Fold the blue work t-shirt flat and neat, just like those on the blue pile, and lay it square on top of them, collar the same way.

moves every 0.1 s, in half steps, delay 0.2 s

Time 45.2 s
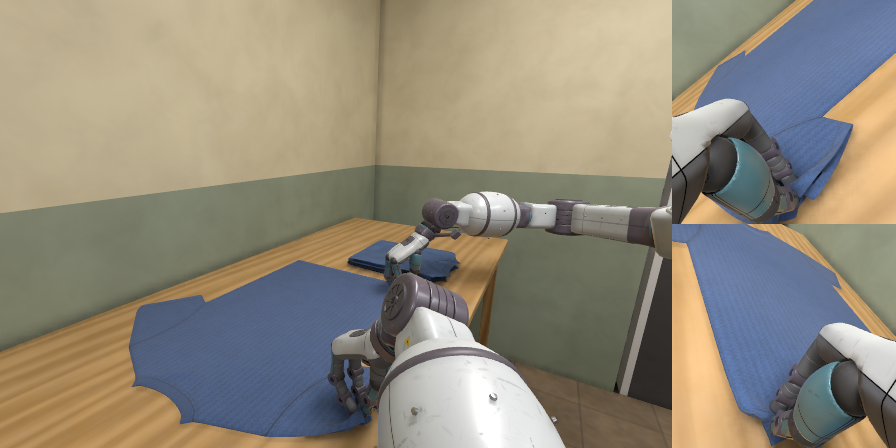C514 R555606482500600500402500480000t521544655i530562655m506563655e691557511 L514605368500600501572500431000t521455654i530436655m506437655e539575236

Ri498480491
Li499523490
hold
hold
hold
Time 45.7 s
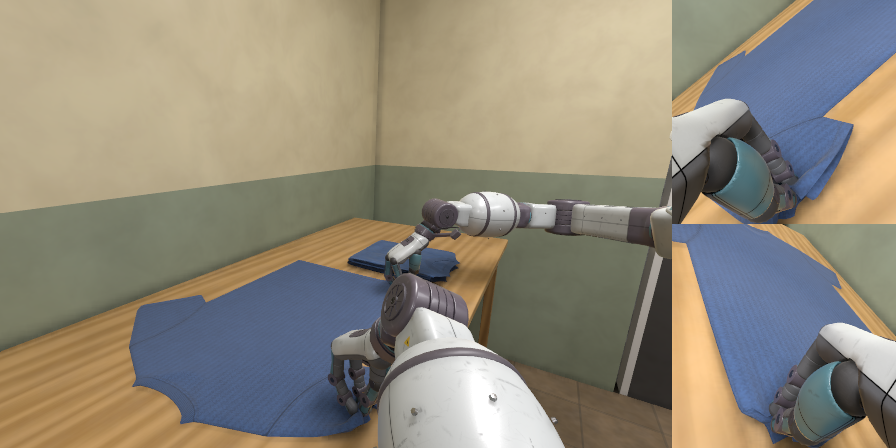C514 R555606482500600499402500480000t520546654i530558653m506560654e691557511 L514605368500600501572501431000t520453654i531438655m506439653e539575236

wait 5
R498506502502504500500 L500500502498498500500
R498502502502506500500 L498492502
R498498502500508500500 L497484504500498500500
R500494502500510500500 L497474504500498500500
R500490502500514500500 L495466505500496500500
R497486504500516500500 L489462506498496500500
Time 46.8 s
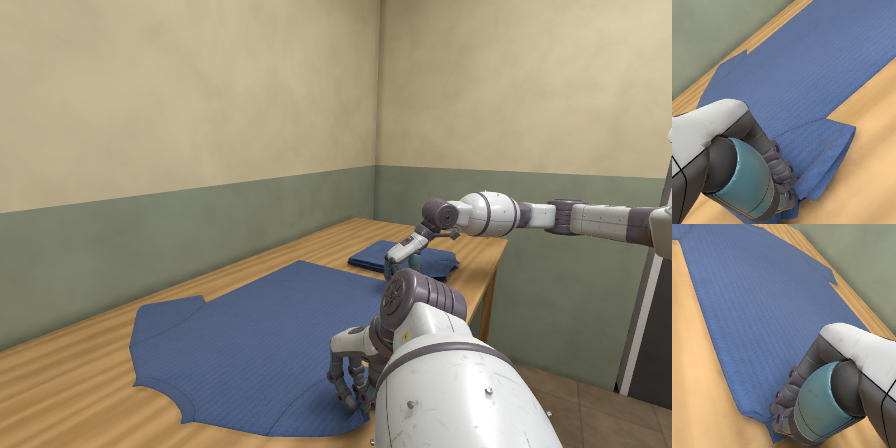C514 R555606482500600500401500484000t520547654i530557653m506560654e691557511 L514604368500600500573500432000t520453654i532439655m506439653e539575237

R495484505502516500500 L485462508498496500500
R495486505502516500500 L482462509498496500500
R495486503500518498500 L480462511498496500500
R493486505500518498500 L477462515500496498500
R491486507500516498500 L475466516500496498500
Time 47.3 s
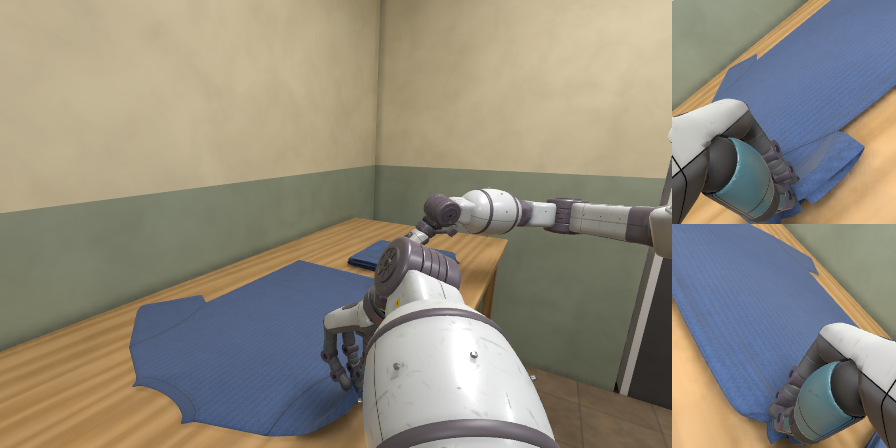C514 R554602483500600500400500499000t519548654i530557653m506560654e690556511 L511594370501600499575499434000t520453654i532439655m506439653e534574243

R491488507500516498500e486492500 L473468518498496500500
R491488507500516498500e486490500 L470470522498496500500
R491488507500516498500e486488502 L466470521498494498500
R489490508500516498500e482494501 L464472523498494498500
R489490508501516496500 L462474522498496500500
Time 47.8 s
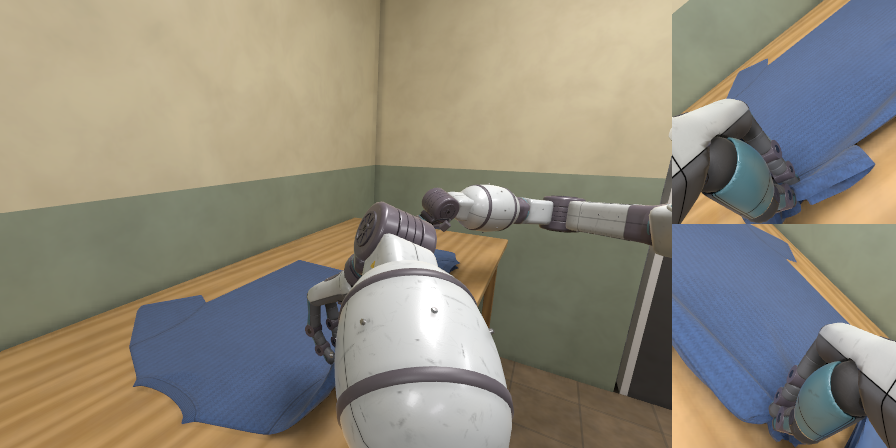C514 R552599485503600500401502515000t519548654i530557653m506560654e687554511 L504584374502600498578497437000t520453654i532439655m506439653e529574252

R486490510501516496500 L462476524496496499500
R486492510499518496500 L459480526496496497500e481488544
R486494510499518496500 L457482528498496498500
R486494510500516498500 L457484528498496498500
R486496510501516496500 L455488527498496498500
